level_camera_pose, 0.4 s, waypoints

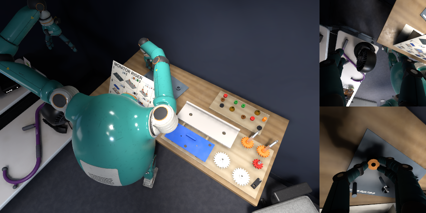R -64 998 958, 25 97 -5, 95 -26 -18, 19, tips 0 -18 145, 12 18 146, -12 17 146. L -556 660 815, 0 100 -1, 97 -1 -25, 126, tips 0 75 145, 12 -74 147, -12 -74 147. Base. Camera 1876, -2 84 54, 100 3 0
R484750489525597495595474482019t500500500i500500500m500500500 L361665454500600499597499475126t500500500i500500500m500500500 B500500500

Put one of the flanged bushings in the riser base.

R484750489519598496596480482004t500507497i500494498m500494498
